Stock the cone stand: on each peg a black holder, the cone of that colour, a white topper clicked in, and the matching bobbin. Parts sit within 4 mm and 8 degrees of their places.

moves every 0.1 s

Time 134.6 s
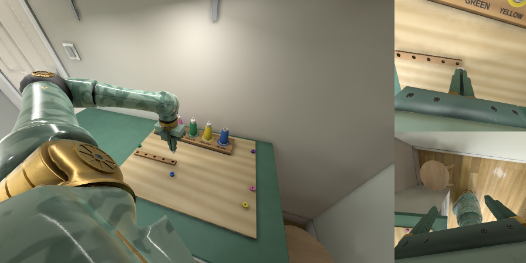C539 R609582220500600500502500400110e607537148 L473607355499600501592501462004e407535333 E548539

L534466517
L539475520e538549523
L543481521500500500500
L547485522
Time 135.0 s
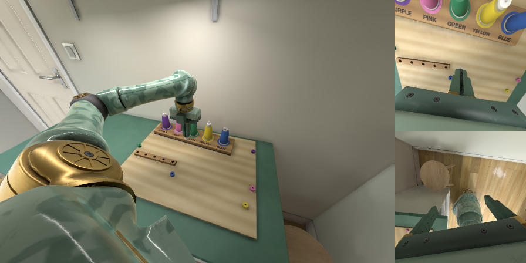C539 R609582220500600500502500400110e607537148 L488595364499600500593501462004e421553342 E548539

L548490522
L548493522
L547495522
L547497522
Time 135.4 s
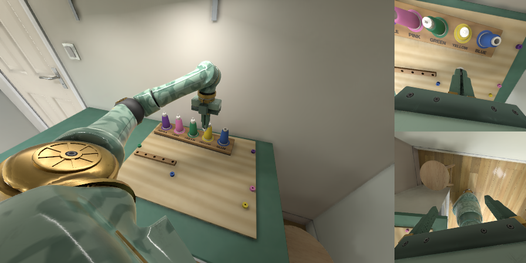C539 R609582220500600500502500400110e607537148 L509592374499600500593501463004e445558349 E548539

L548500522
L547503522
L543506521
L532511515
